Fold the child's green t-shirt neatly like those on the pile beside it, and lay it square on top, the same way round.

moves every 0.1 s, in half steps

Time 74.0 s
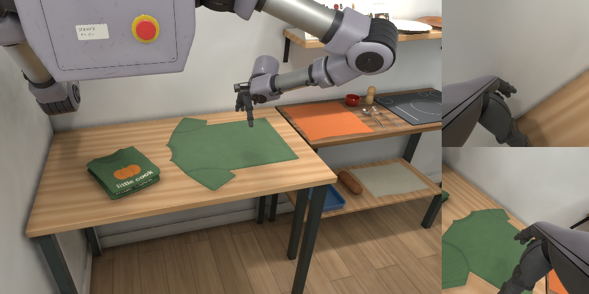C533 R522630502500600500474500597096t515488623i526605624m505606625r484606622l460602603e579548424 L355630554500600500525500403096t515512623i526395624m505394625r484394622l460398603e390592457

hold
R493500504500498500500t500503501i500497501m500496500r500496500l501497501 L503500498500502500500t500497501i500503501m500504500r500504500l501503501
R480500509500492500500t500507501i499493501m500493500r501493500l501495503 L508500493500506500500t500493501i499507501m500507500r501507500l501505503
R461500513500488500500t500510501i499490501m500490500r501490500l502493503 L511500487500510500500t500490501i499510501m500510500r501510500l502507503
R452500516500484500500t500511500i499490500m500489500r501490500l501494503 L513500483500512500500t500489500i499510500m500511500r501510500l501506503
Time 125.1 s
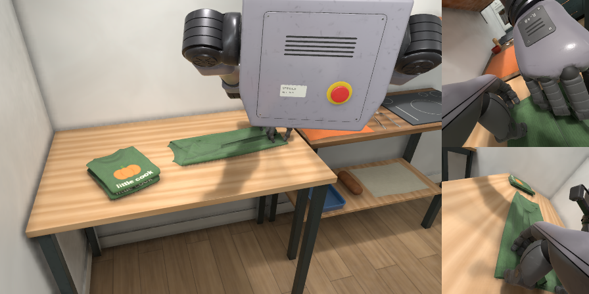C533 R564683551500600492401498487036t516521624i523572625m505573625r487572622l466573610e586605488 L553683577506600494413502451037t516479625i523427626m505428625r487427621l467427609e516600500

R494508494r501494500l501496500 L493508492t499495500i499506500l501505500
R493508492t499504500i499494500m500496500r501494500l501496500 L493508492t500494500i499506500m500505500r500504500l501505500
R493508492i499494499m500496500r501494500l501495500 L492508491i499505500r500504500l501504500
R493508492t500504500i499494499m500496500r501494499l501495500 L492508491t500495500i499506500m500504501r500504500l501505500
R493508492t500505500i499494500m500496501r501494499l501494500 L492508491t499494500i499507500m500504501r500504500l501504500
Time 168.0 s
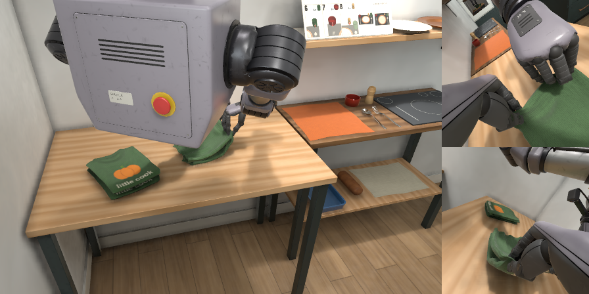C533 R510663532476596485403475497002t514534625i521551626m505552626r489548622l472548609e527600469 L498663561480597488406478473002t515464625i521446627m505447626r489452622l472451609e458605487

R508484509495496496500 L503482510497498495500
R505488504496498498500 L503486505498498497500
R504494502
R501498502499500498500
R500500500
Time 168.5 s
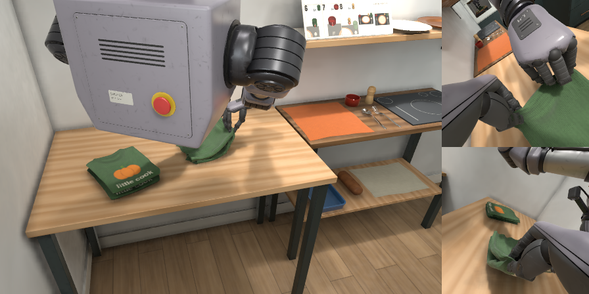C533 R511661533478596483403477497002t514534625i521551626m505552626r489548622l472548609e528595473 L498661562483598486406479472002t515464625i521446627m505447626r489452622l472451609e458604489

hold
hold
hold
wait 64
R502494503 L502494503
R506488506501500497500 L503488505501500497500
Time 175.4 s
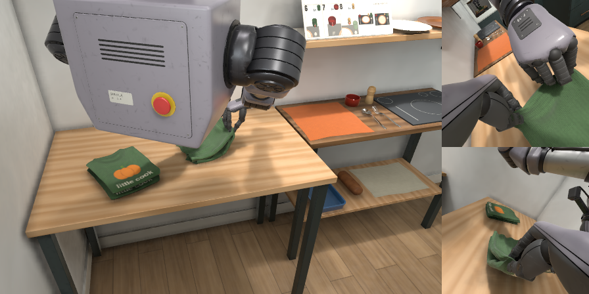C533 R511660533478596483403478497002t514534625i521551626m505552626r489548622l472548609e528595473 L498661562483598486406479472002t515464625i521446627m505447626r489452622l472451609e458604489

R508484509501498495500 L505482509501498495500
R507482508501498495500 L505480509503498494500
R508478509502498492500 L506478510503500494500
R510476510502500492500 L509474511503500494500
R510472513502500492500 L511472515503498494500
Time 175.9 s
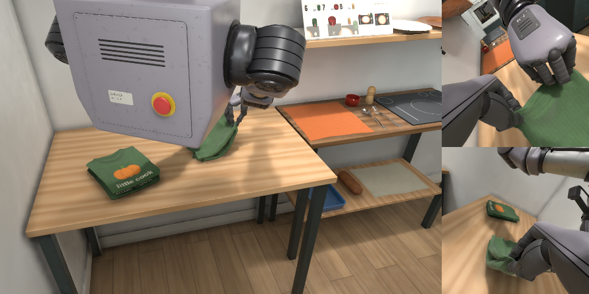C533 R514655536485598485401484495002t514534625i521551626m505552626r489548622l472548609e527595473 L501655564488599489405486471002t515464625i521446627m505447626r489452622l472451609e458604490

R511470515502498492500 L511470515502498492500
R511468515504498491500 L511468515504500491500
R511468515504498491500 L511468515504500491500
R512468514503498489500 L511468515504498491500
R513468515501498490500 L511468515504498491500
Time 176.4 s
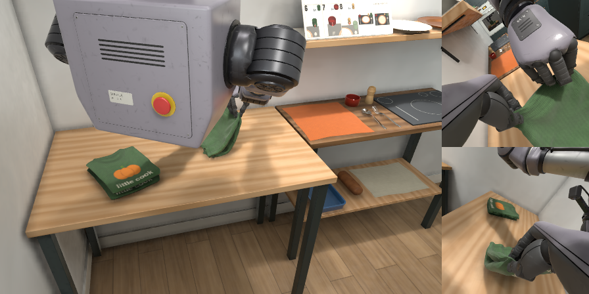C533 R517646540493599488401492493002t514534625i521551626m505552626r489548622l472548609e526592475 L504647568496600492405494469002t515464625i521446627m505447626r489452622l472451609e458602491

R513468515502500492500 L511466515504498491500
R512470514502500492500 L510470513502498492500
R511472512504498491500 L510472513502500492500
R510474513502498492500 L510474513503500494500
R509476511502498492500 L509476511503500494500
